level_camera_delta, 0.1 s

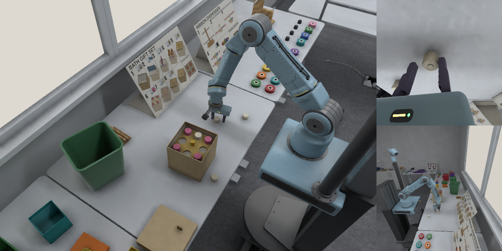R 135 1066 966, 0 100 0, -93 0 37, 45. Base. Camera 1093, 0 76 65, 100 -1 0

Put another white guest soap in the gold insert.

R500500500500500500460 B500500500
